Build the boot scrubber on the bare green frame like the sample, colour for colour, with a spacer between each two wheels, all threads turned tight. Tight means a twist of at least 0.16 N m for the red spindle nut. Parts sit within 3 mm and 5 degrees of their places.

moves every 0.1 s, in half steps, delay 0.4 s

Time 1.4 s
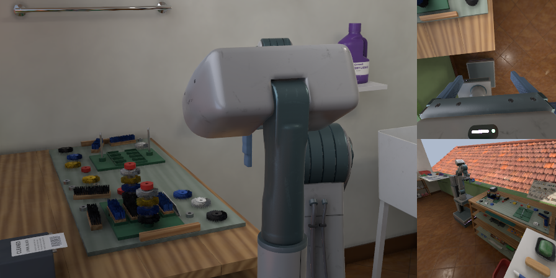C515 R533590518499600499593501535110e537561436

hold
B500500498
B502500491
B504500481
B506500470
R502500500 B507500460
B508500452
R502500500 B510499444
B511499437
B513499431
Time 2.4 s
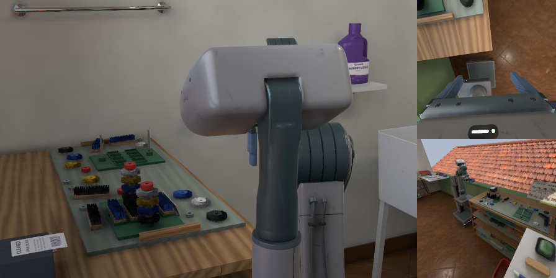C515 R537590519499600499595501532110e538561437

R502500500 B514499425
B515499420
B515499415
B516499412
B516498410
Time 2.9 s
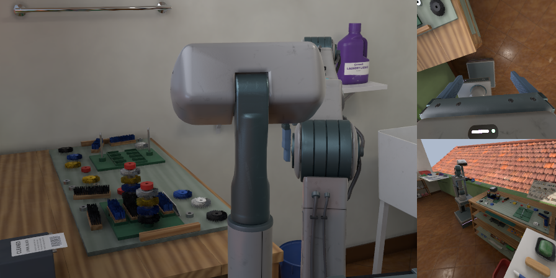C515 R559590523499600500599501512110e543561443

B517498410
B516498411
B516498414
B515498416
B515499419
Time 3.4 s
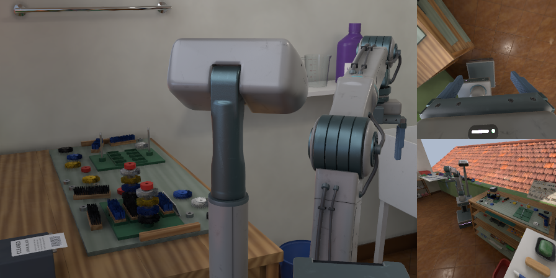C515 R591590522499600500599501483110e552561449

B514499424
B513499430
B512499436
B510499444
B509499452
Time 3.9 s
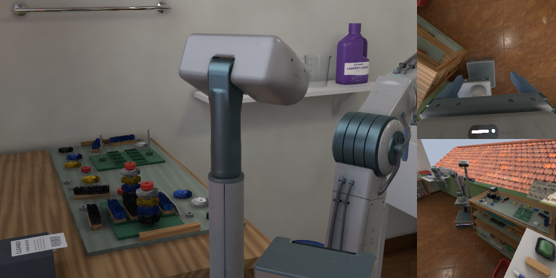C515 R622590510499600500589501455110e564561452

B507499461
R499500501 B506499470
B504499480
B502499489
R499500502
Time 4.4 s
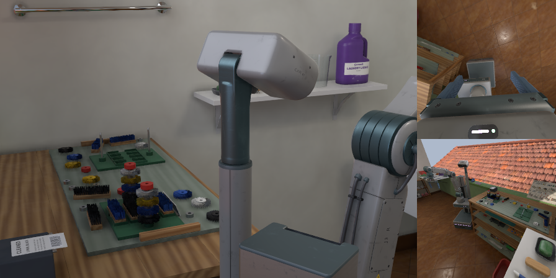C515 R641590497499600500577501437110e572561453

hold
hold
hold
B501500500
B505500500
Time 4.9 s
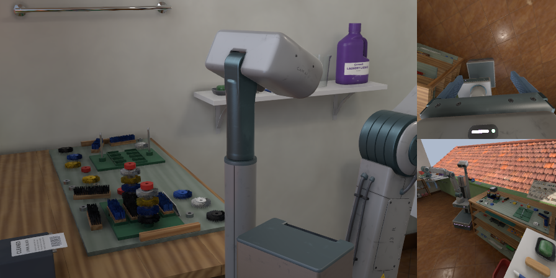C515 R646590492499600500573501432110e574561453

B512500499
B521500498
B530500498
B538500500
B545500500
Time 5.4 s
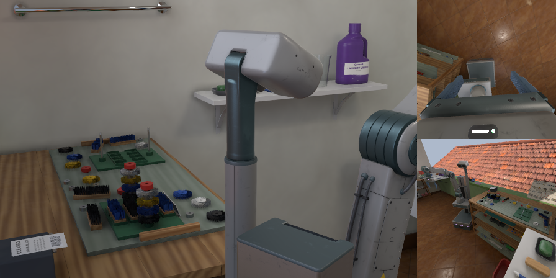C515 R647590493499600500573501432110e575561453

B552500498
B559500496
B564500494
B568500493
B572500493
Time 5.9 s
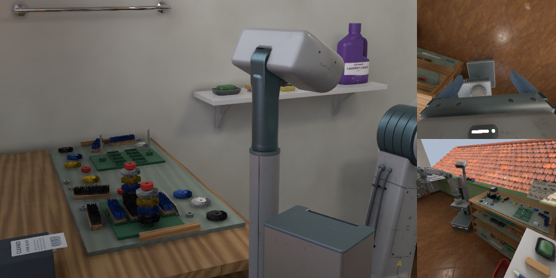C515 R660590504499600501572501430110e586561464

B575500492
B577500492
B577500491
B577500491
B576500490
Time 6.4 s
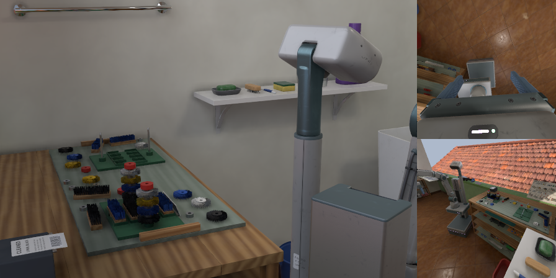C515 R682590523499600500570501429110e609561486

B574499490
B571500491
B566500493
B561500494
B555500493
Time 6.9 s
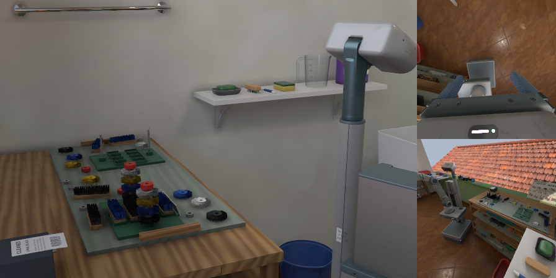C515 R714590550499600500568501427110e637561512

B549500493
B541500495
B533500495
B525500497
B517500498
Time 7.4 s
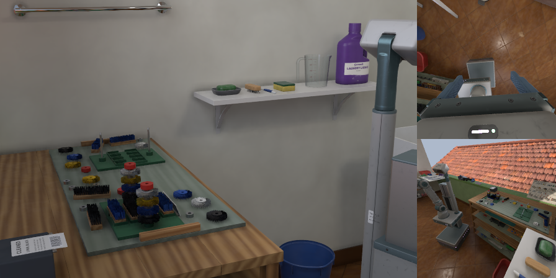C515 R737590567499600500566501425110e661561533

B508500499
B503500502
B504500507
B509500515
B514500523
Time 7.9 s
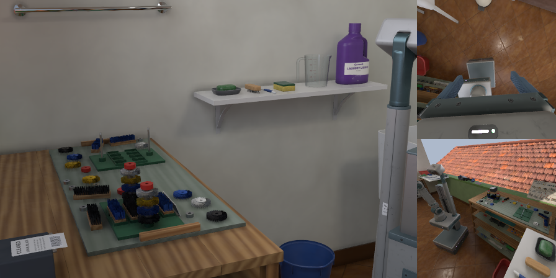C515 R750590576499600500566501425110e674561544

B518500531
R499500502 B522501538
B526501544
B530501550
B534502554
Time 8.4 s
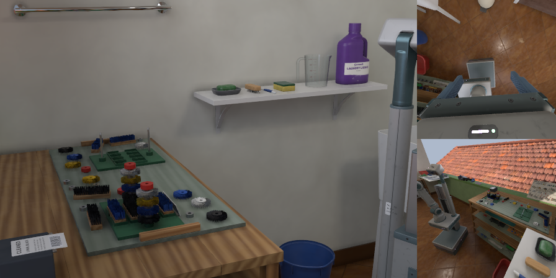C515 R750590581499600501568501427110e676561547

B537502561
R500500503 B540503567
B543503570
B546503575
R498500501 B549504578
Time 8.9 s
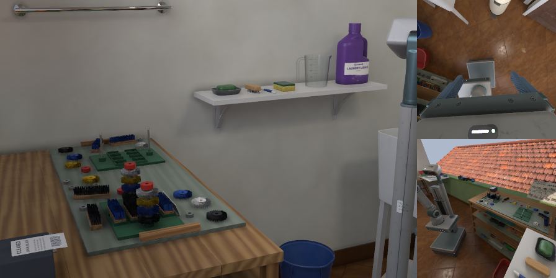C515 R750590606499600500578501438110e682561560

B551504583
B552504586
B553505586
B555505590
B556505591
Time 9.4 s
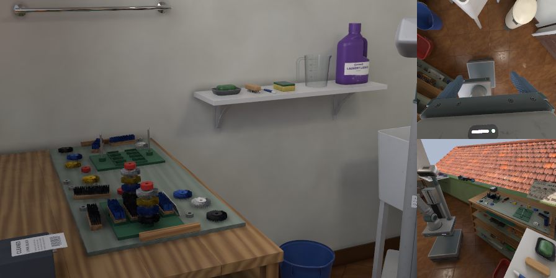C515 R740590650499600500592501462110e687561584

B556505590
B556505591
B557505591
B556505590
B555505589
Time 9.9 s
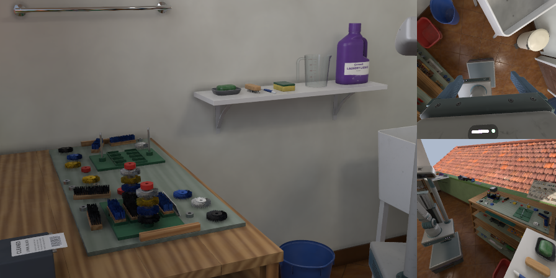C515 R715590693499600500600501492110e685561614

B554505587
B553505584
B551505581
B548505578
B545504572
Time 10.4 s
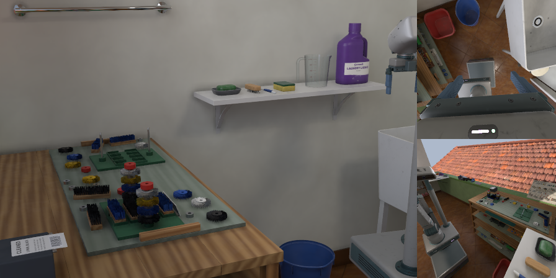C515 R677590727499600499597501524110e674561643

B543504567
B540503563
B537503559
B534503553
B530503547
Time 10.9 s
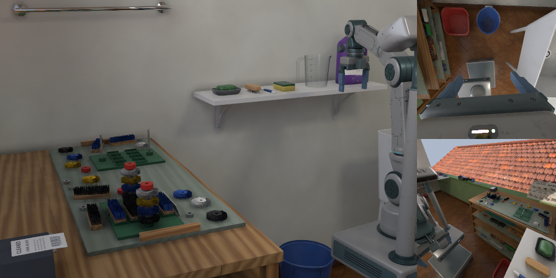C515 R637590746499600499587501550110e656561664

B526502539
R503500499 B522502531
B518502525
B514501520
B510501513
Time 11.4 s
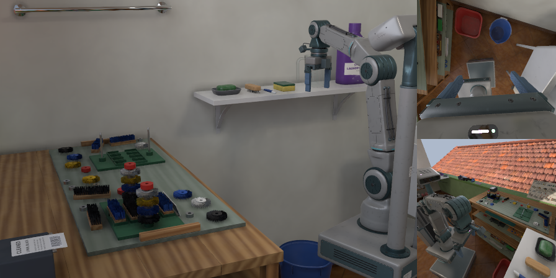C515 R607590752500600499575501566110e640561677

R502500501 B506501507
R502500501
hold
hold
hold
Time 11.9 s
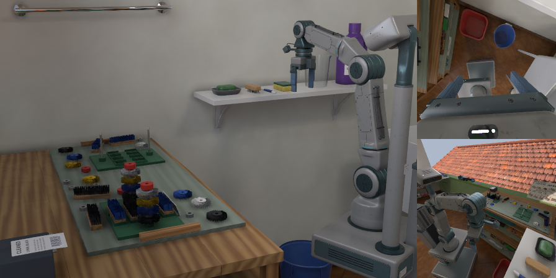C515 R592590754500600499569501572110e631561681

hold
hold
hold
hold
hold
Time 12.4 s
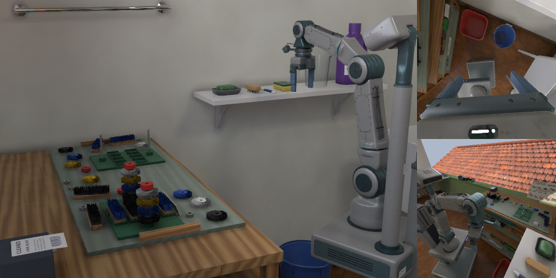C515 R592590754500600499569501572110e631561682

B500500500
B502500503
B507500511
B513500521
B518500528
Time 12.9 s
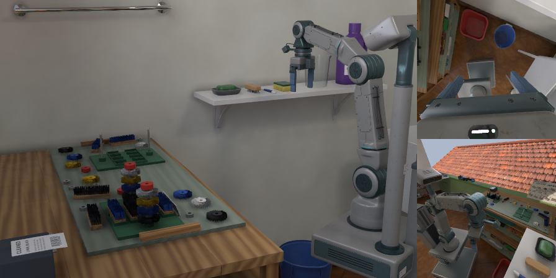C515 R592590754500600499569501573110e631561682

B523501534
R499500499 B528501541
B532501549
B536501555
B540502564
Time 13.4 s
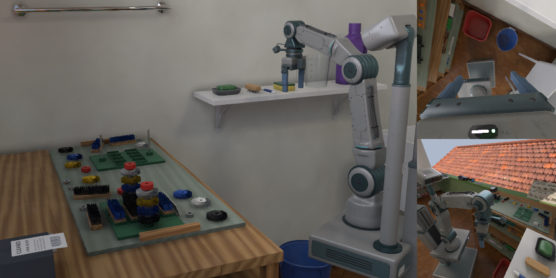C515 R583590753500600499564501577110e626561683

B544502571
R497500500 B546503576
B548503580
B550503585
B551504586
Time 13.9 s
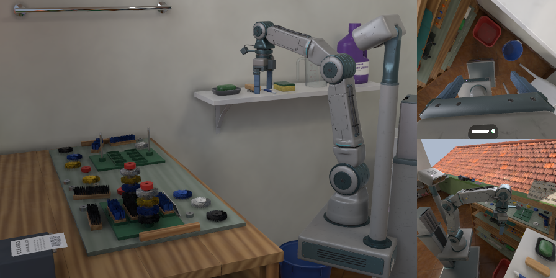C515 R548590747500600499546501589110e609561688

B551504589
B551504589
B551504586
B550504585
B548504583
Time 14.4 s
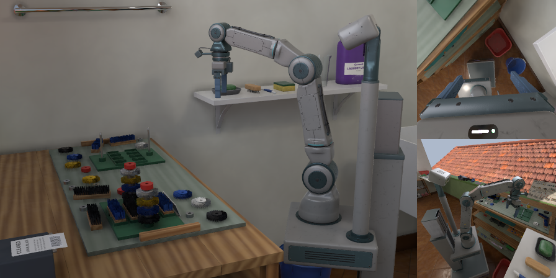C515 R506590728500600499519501598110e581561689

B546504578
B543503573
B539503566
B535502559
B531502552
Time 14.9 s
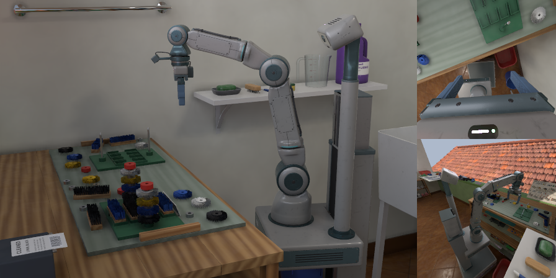C515 R471590696500600499488501599110e554561681

B527502543
R502500502 B522501536
B517501526
B511501517
B506501510
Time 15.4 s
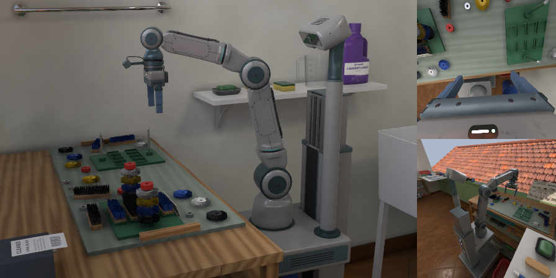C515 R452590666501600499467501594110e535561670

R499500502
hold
hold
hold
B500500500
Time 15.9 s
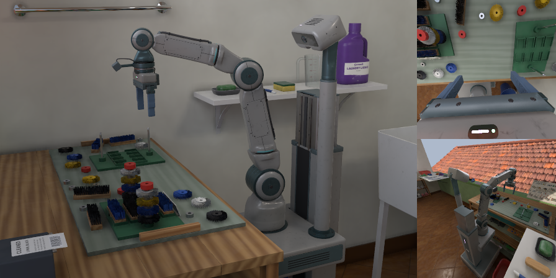C515 R447590656501600499460501592110e529561664

hold
hold
Re504492501
hold
Re506482502
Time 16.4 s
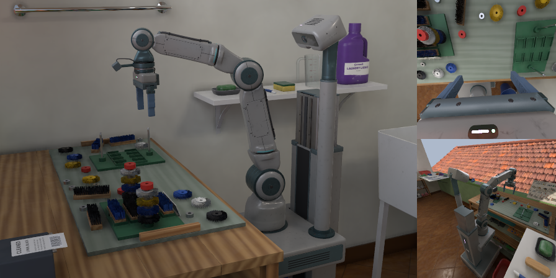C515 R447590656501600499460501592110e528561664

R500502500e508478502
Re510472503
Re508472502
Re508470500
R500500500e508468500
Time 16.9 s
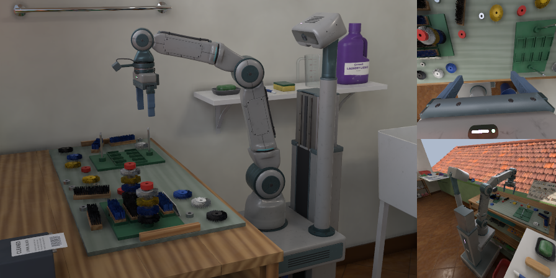C515 R446590656501600499460501592110e529560665

Re508464502
Re508462502
Re508458502
Re508456502
Re506454502
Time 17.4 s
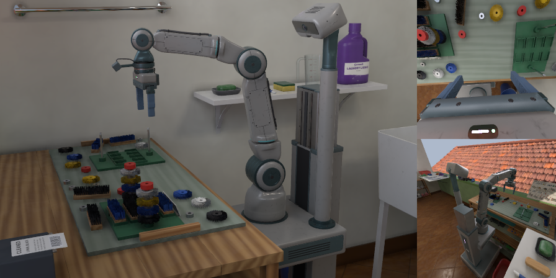C515 R447591656501600499460501592110e531552665

Re506454502
Re504454501
Re502454501
Re502454501
Re500454500
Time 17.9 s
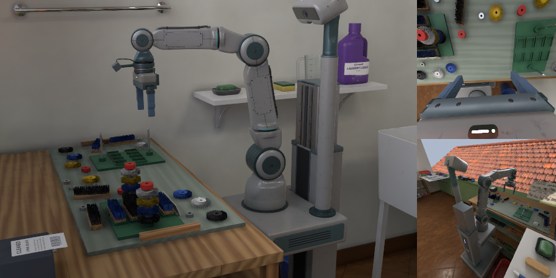C515 R447591657501600499460501592110e533542665

Re498454499
Re498454499
Re496454499
Re496454499
Re494454498
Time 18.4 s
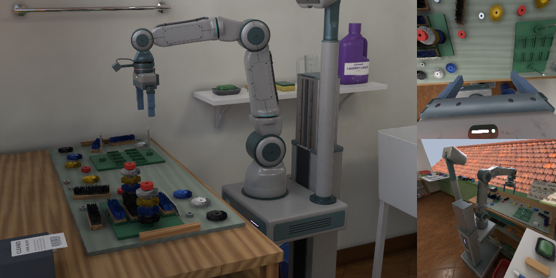C515 R447591657501600499460501592110e533530666

Re492454498
Re492454498
Re490456497
Re490458497
Re488458497
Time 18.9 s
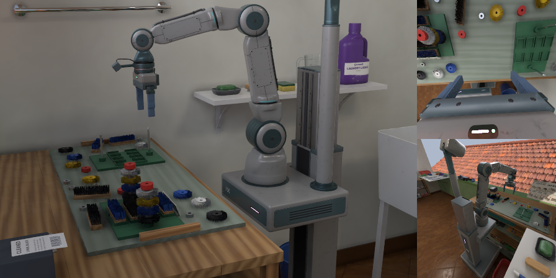C515 R447591656501600499461501592110e532519665

Re488458499
Re486458498
Re488462497
Re488470497
Re490476497
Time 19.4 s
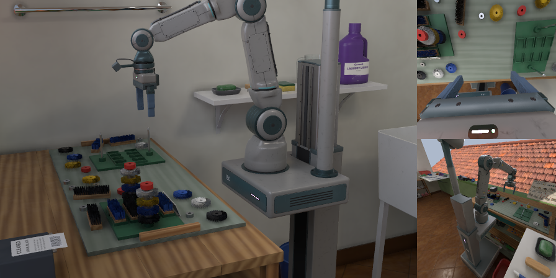C515 R447591656501600499461501592110e530508665

R500498500e492480498
Re494482498
R500498500
Re496490499
hold
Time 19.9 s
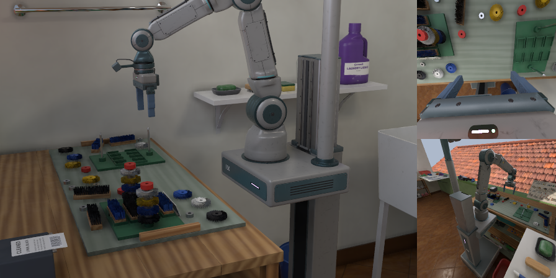C515 R447591657501600499461501592110e527499664

hold
hold
hold
R483506516500488500500
R466520534500474500489
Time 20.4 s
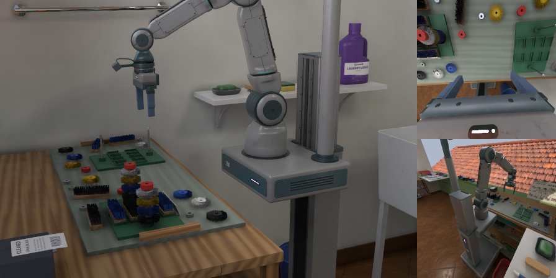C515 R447591657501600499461501592110e526496664

R448546552500454500500
R442566559500436500478
R442578561502424501500
R442580559502420501480
R443580557502420501500
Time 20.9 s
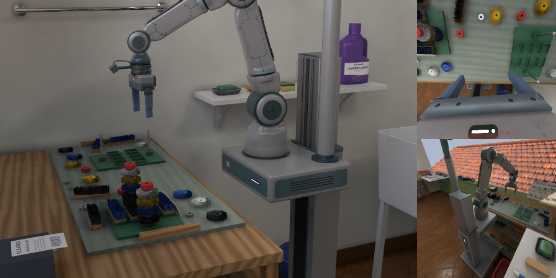C515 R442593661501600499450501587099e522497664

R445580556500420500488
R446584554499422502500
R448586552499426502500
R460578541499446502500
R474562526500466500500
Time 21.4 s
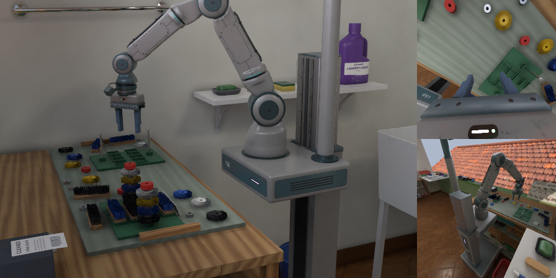C515 R428613676501600500408501538049e502504667

R489538511
R495518503
R499506502501500502500
hold
hold
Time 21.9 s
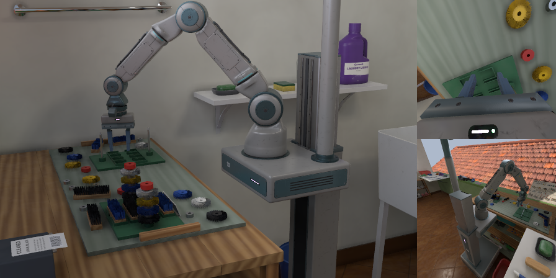C515 R418631686501600499400501492048e485516676

hold
hold
R499472502
R496442505
R488414522500502500500
R478410542502504499500
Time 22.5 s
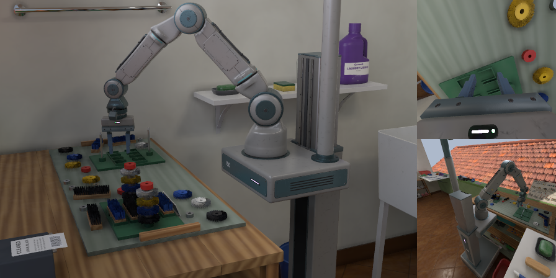C515 R418633686500600500400500491048e484517676

R461426568
R452454586502504501500
R446484599502506501500
R443500603502506501500
R444512601502504499500
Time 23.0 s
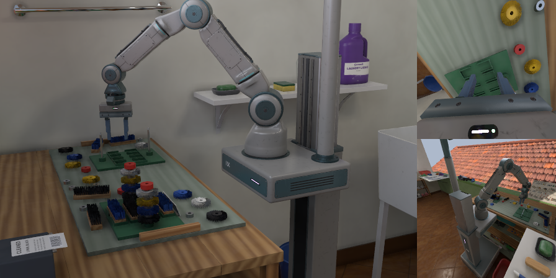C515 R416619690500600501400500493048e489513677

R444520601502504501500
R446526599504504501500
R447530597504504501500
R448532592502504501500
R452536584502504501500
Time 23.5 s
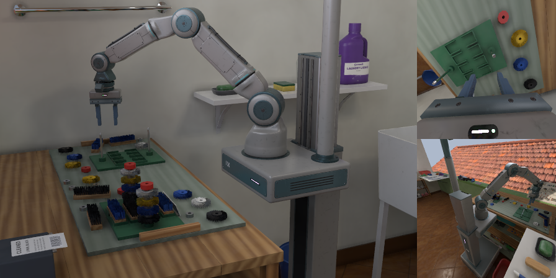C515 R403613714500600502400500496048e480522687

R459538576502504501500
R464540563
R473542546501502502500
R482542528
R491528512
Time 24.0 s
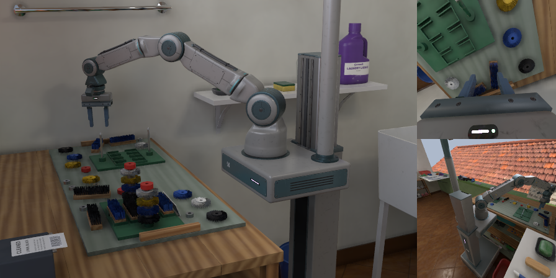C515 R390621738501600504400501500048e468544699

R498516501502500501500
hold
R501502498
hold
hold
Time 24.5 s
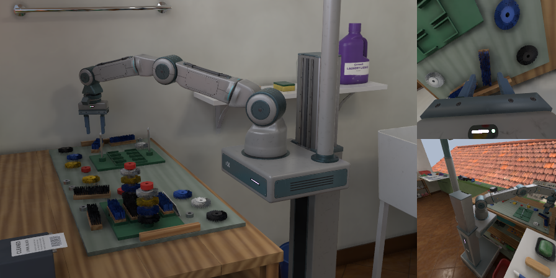C515 R384631748500600504400500501048e462563706

R504526501500498500500
R508552502500496500500
R508566502
R504556501500498500500
R502534499
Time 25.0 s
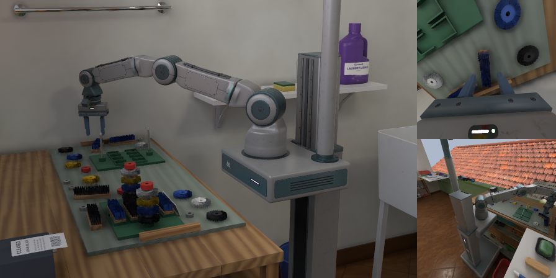C515 R384632748500600505400500501048e462562706

hold
hold
R500498500500500500460
R500500500500500500460
R500500500500500500463
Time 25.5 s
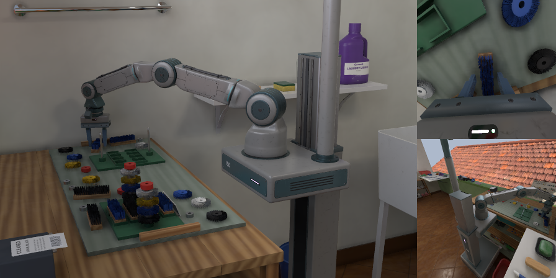C515 R385644748500600505400500499048e461565706

hold
hold
hold
R500472500500504500500
R500442500499512502500
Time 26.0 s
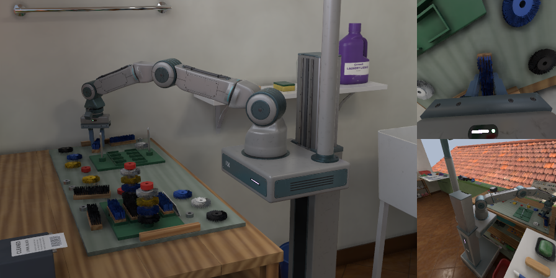C515 R385644748500600505400500499029e461565706

R501408498499528504500
R508396494499546504500
R514390485498558506500
R525396478500562506500
R536426468500556506500
R543462462501546504500
R548498459501542504500
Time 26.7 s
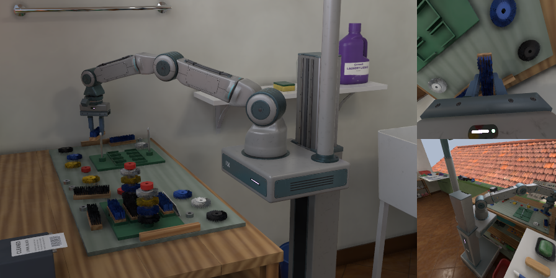C515 R386629748499600505402498517029e463557705

R551516456501544504500e528432450
R554536453503550505500
R557548449503552505500
R562562446503554503500
R559568450503552503500
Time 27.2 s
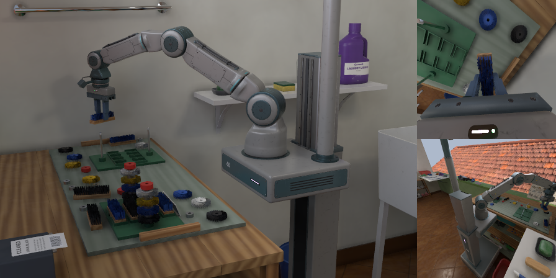C515 R394614740496600506420494559029e472535696

R546564461503540503500
R530554475501524502500
R513536489
R501520496
R496508499
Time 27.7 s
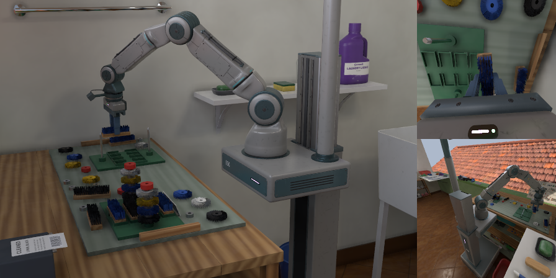C515 R409627727497599510454489588029e476524683

R498504499
hold
hold
hold
hold
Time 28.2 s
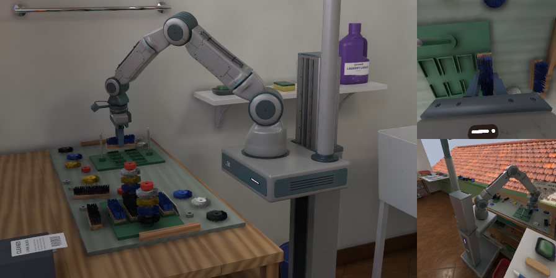C515 R412635724497599512463488592029e475525680

hold
R504510501
R508522500
R508524500
R504516499
R504508501
R506504502501500498500
R503504503501500496500
